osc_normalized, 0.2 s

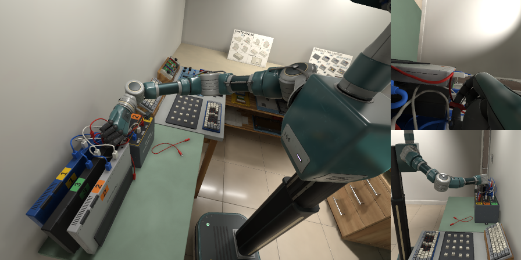R 660 -85 225, 68 50 -53, -48 86 20, 0, tips 15 35 106, 19 55 108, 6 45 63, -10 43 56, -22 42 51. Base. Camera 440 328 716, -14 -72 -68, -99 4 16

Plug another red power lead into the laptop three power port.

[-0.004, 0.005, -0.004, 0.000, 0.000, 0.000, 0.99, 0.000, 0.000, 0.000, 0.000, 0.000, 0.000, 0.000, 0.000, 0.000, 0.000, 0.000, 0.000, 0.000, 0.000, 0.000, 0.000, 0.000, 0.000]
